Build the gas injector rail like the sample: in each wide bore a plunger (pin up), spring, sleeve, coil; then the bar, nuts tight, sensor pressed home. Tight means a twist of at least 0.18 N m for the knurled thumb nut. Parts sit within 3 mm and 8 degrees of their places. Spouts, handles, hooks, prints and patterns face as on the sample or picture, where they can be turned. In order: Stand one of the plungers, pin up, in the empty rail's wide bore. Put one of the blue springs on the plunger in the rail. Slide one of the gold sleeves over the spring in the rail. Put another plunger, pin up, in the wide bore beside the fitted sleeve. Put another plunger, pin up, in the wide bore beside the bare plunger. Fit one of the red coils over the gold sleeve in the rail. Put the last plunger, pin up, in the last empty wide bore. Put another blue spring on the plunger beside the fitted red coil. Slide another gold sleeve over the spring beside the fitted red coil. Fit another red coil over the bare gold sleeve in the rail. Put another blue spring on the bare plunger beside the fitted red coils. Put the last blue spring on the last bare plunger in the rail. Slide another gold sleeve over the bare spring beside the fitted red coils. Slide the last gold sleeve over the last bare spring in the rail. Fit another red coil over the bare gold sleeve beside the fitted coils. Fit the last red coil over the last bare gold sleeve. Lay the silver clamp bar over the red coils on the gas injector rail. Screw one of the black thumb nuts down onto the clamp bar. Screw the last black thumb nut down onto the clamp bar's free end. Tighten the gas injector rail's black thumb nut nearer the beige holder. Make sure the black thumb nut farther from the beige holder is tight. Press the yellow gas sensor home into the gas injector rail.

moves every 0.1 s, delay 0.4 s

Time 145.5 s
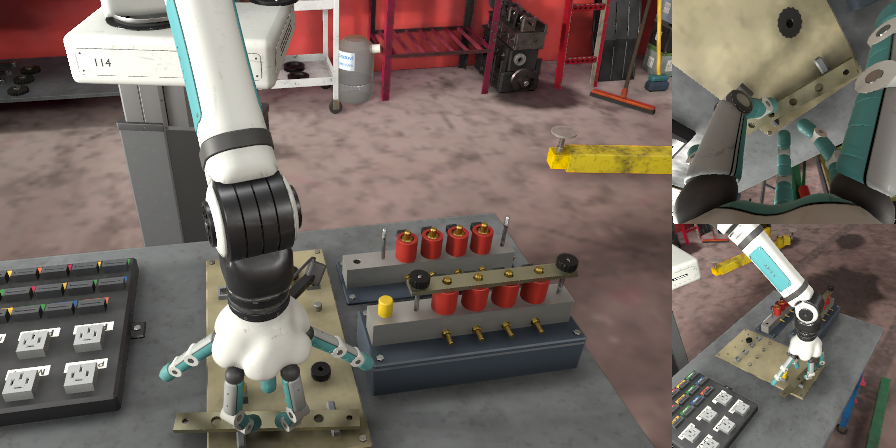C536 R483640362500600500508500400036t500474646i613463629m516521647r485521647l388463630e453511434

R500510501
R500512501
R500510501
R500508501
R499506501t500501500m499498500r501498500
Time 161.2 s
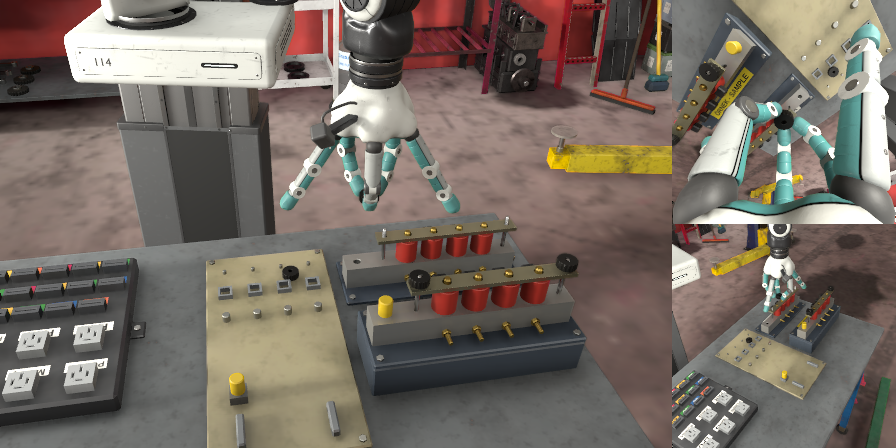C536 R513605417499600499492500600021t500482647i600468640m511515647r489515646l400468640e457477473

R502524507500491499500
R500513503
R499505501
hold
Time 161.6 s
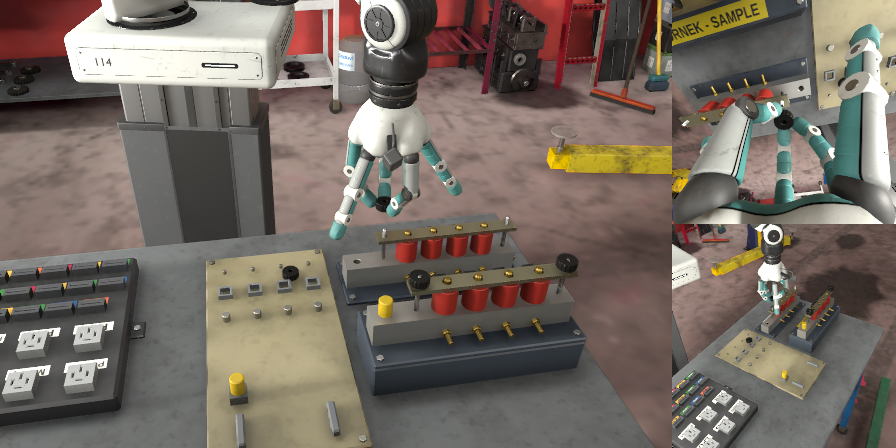C536 R518619430499600500443500582021t500482647i600468640m511515647r489515646l400468640e464480474

hold
hold
R499501501
R499502500
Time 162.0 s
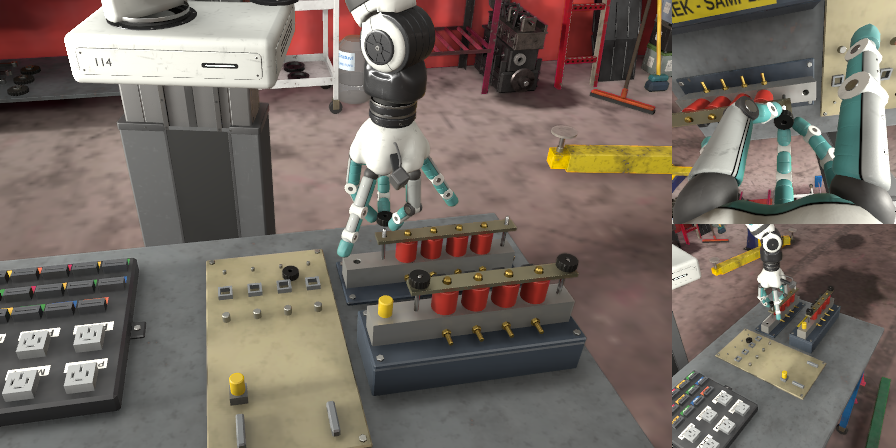C536 R519624431500600500439500579021t500482647i600468640m511515647r489515646l400468640e468483472

R499503500
R499504501
R499505501
R499505501
R499505501
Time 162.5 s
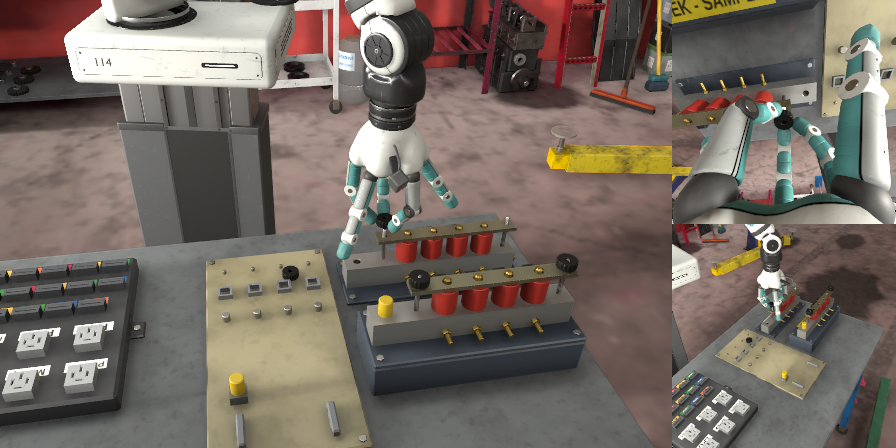C536 R519625430500600500439500579021t500482647i600468640m511515647r489515646l400468640e468483472

R499505501
R499504501
R499502501
hold
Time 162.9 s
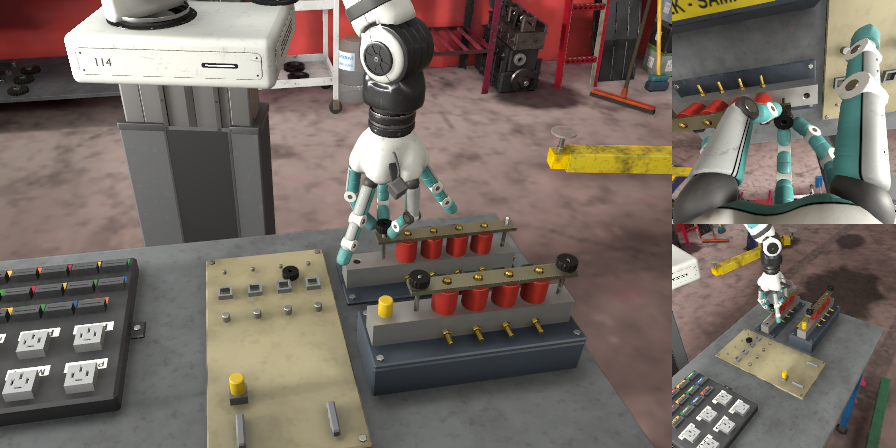C536 R519628431500600500439500579021t500482647i600468640m511515647r489515646l400468640e469485471

hold
R499501501500522500500t500510495m494493496r505493496
R499501501500544500500t500510494m494492495r505492495
R499501500500553500500
R499501500500554500500
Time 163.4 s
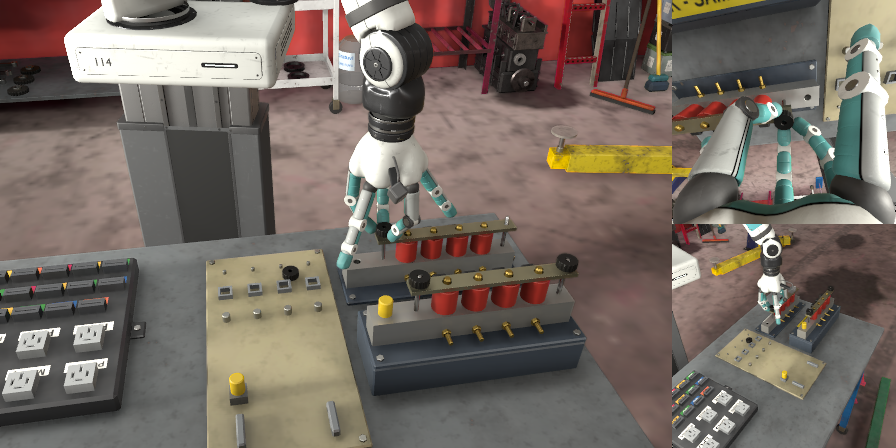C536 R519629431500600500439500579021t500482647i600468640m511515647r489515646l400468640e470486470

R499500501500555500500t500510495
R499500501500555500500
R499500501500554500500
R499500500499554500500
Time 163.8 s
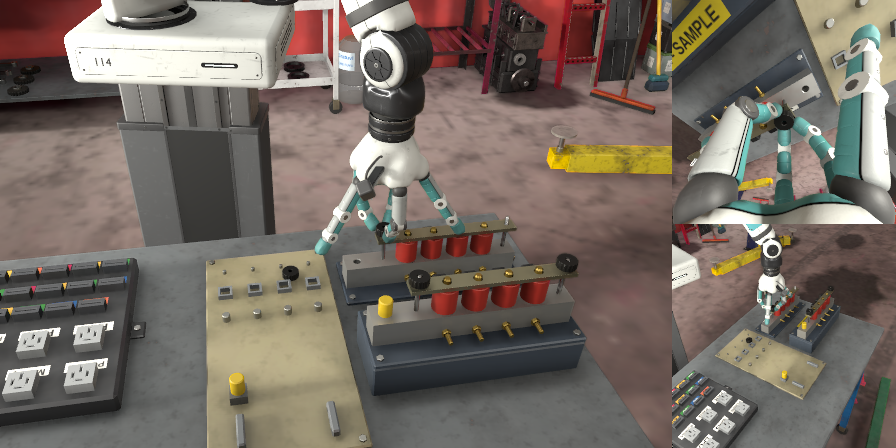C536 R519629431500600500475500597020t500482646i600468640m511515647r489515646l400468640e470486470

R499500500499554500500
R499500501500554499500
R499500501500554499500
R499500500500555500500
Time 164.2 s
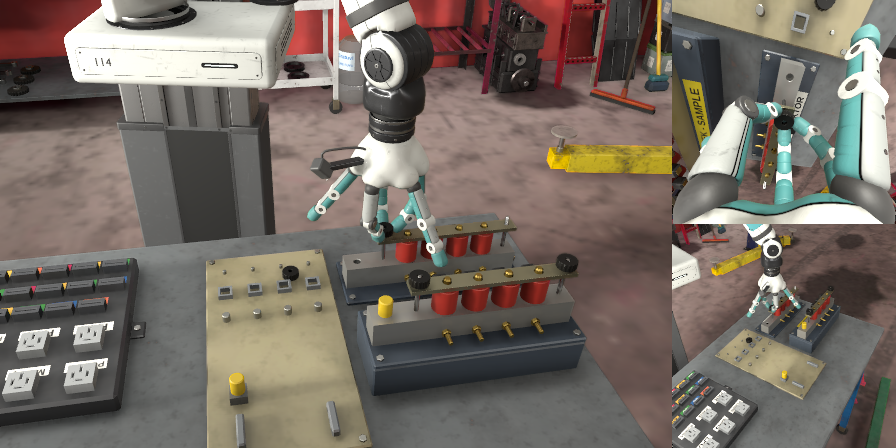C536 R519629431499600500560500580020t500482646i600468640m511514646r490515646l400468640e470486470

R499500500500555500500
R499500501500554500500
R499500501500554500500m492493495r504493496
R499500500500554500500
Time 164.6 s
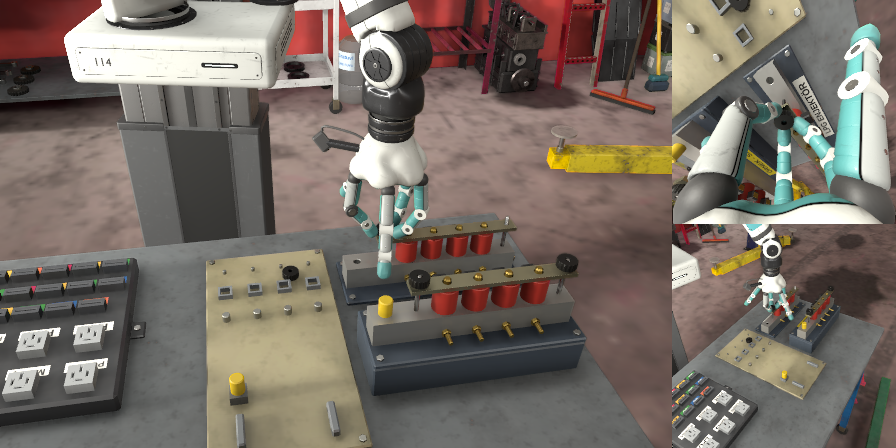C536 R519629431500600500599500514020t500482646i600468640m511514646r490515646l400468640e470486470

R499500500500554499500
R499500500499554499500
R499500500499554500500
R499500501500554500500
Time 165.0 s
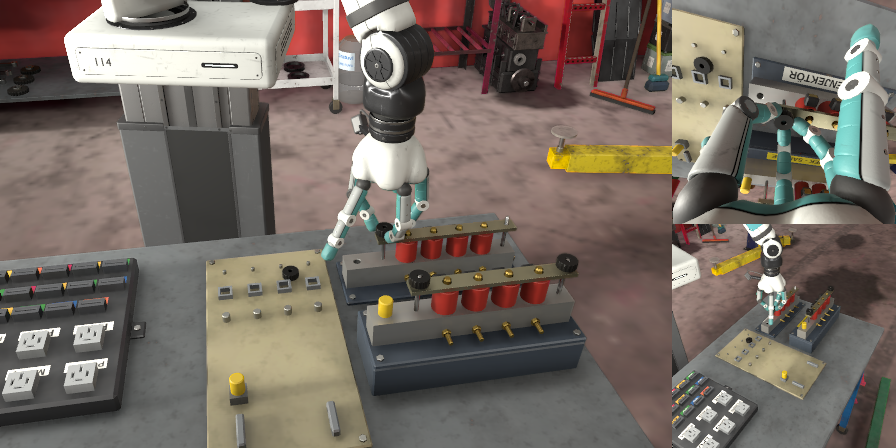C536 R519629431499600500579501439020t500482646i600468640m511514646r489515646l400468640e470486470

R499500500500554500500
R498500500500554500500m495492496
R498500501500554499500
R498500501500554499500
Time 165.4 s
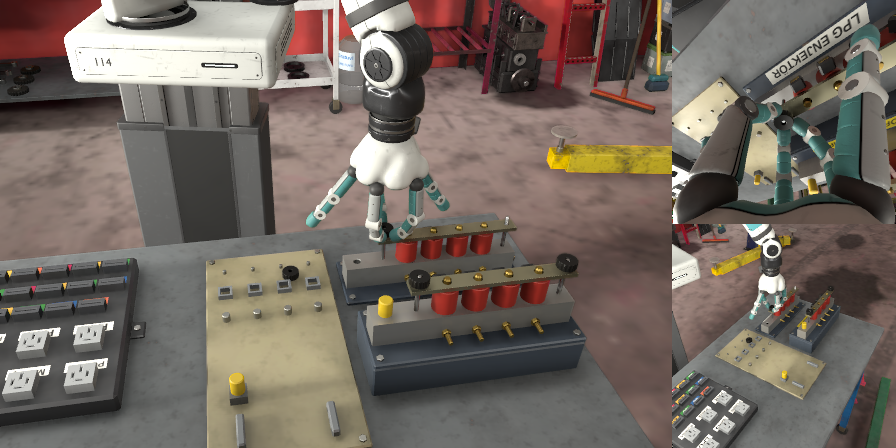C536 R519629431500600500513500401020t500482646i600468640m510515646r489515646l400468640e470486470

R499500501500554500500
R499500501500554500500
R499500501500554500500
R499500501500554500500
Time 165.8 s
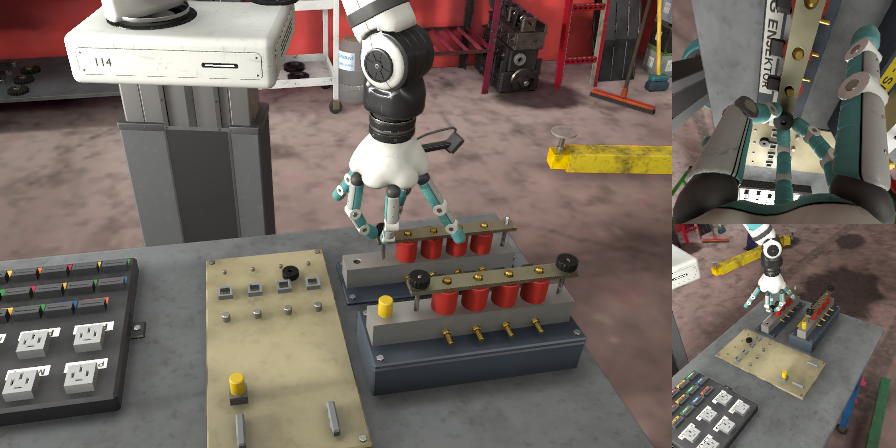C536 R519629431500600500438500421020t500482646i600468640m510515646r489515646l400468640e470486470

R499500501500554500500
R499500501499541500500
R499500501500519500500
R499500501500505500500
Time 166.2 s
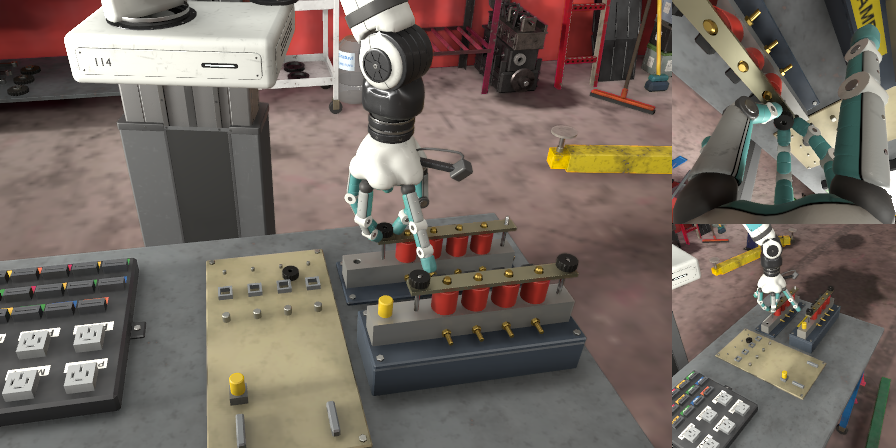C536 R519629431500600500401500489020t500482646i600468640m511515646r489515646l400468640e470486470

hold
hold
R499500501500499500500m494493495
R499499501500496500500t500505498m497496498r502497499
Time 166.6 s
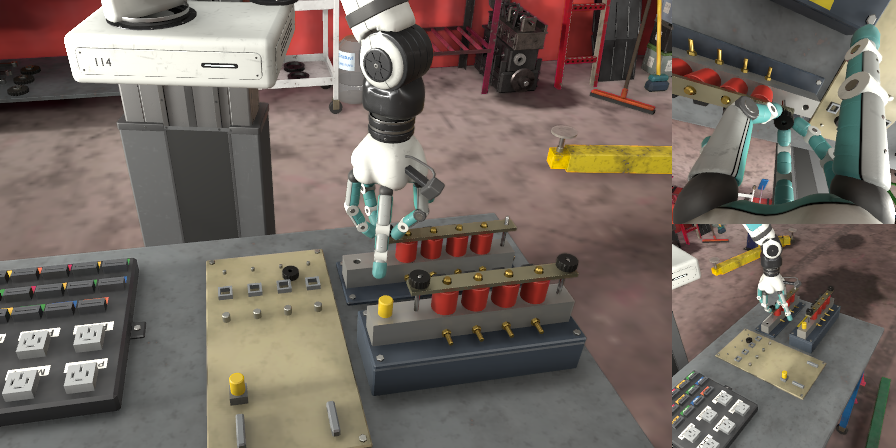C536 R519629431500600500410500543020t500482646i600468640m511515647r489515646l400468640e470486470

R499499501500491500500t500499500m500500501r500500501
R499500501500474500500m501500500r500501500
R499500501500457500500m501500499r500501499
R499499501500449500500t500500499m501500499
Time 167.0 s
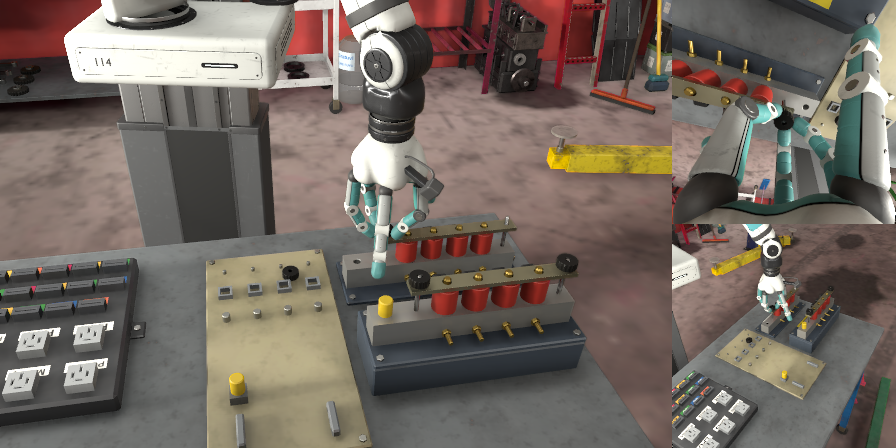C536 R519629431500600500410500544020t500482646i600468640m511515647r489515646l400468640e470486470

R499499501500447500500t500499500m501501500r499501500
R499499501500446500500t500496500m503503500r498503500
R499499501500447500500m502503500
R499499501500447500500t500497500i504499497m502503500l496499497
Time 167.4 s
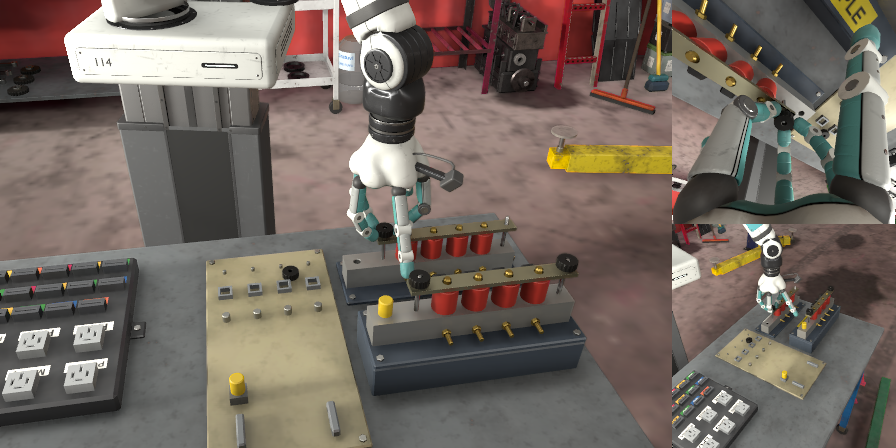C536 R519630431500600500400500509024t500481647i600468640m512516647r488516646l400468640e470486470

R499499500500447500500i506498495l494498495
R499499500500447500500t500499500i505498496l495499496
R499499501500447500500i509497492r499500501l490497492
R499499501500447500500i509497492
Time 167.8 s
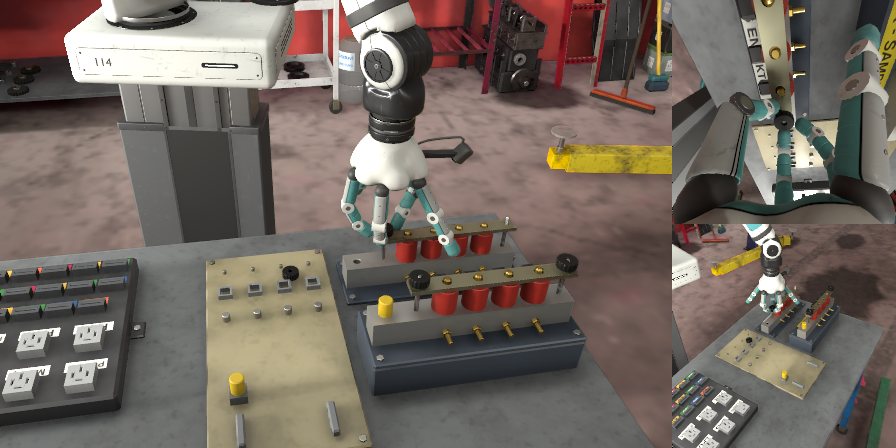C536 R519629431500600500430499429031t500477646i600468640m514519647r487519646l400468640e470486470

R499499501500447500500l493497494
R499499501500447500500l496499496
R499499501500447500500i506498495l497499497
R499499501500447500500l497499497
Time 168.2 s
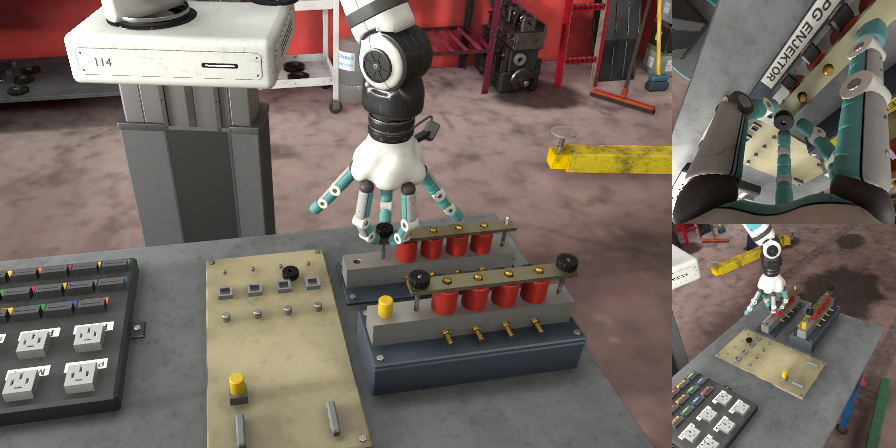C536 R519630431500600500501500400033t500476646i605466636m515520647r486520646l395466636e470486470

R499499501500447500500i505498495
R499499501500446500500
R499499500500446500500i503499497
R499499500499447500500i502499498
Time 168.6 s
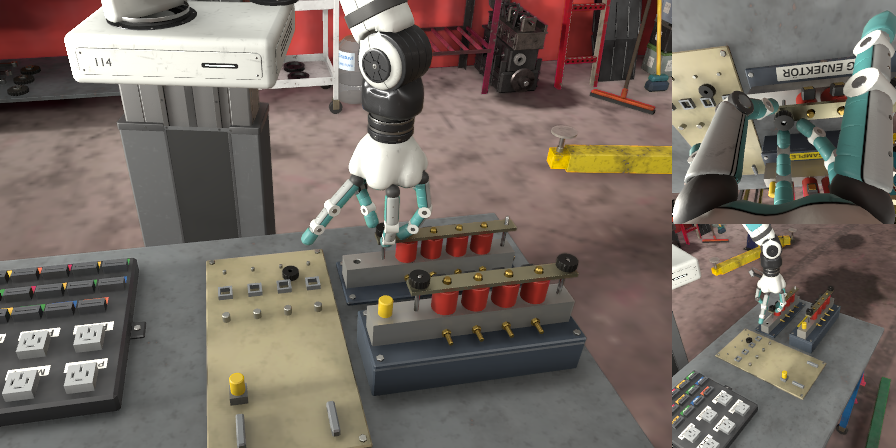C536 R519629431500600500571500430033t500476646i608465633m515520647r485520647l389464631e470486470

R499499501499447500500
R500499502500447500500i504499497
R500499501500447500500
R499499501500447500500i502499498
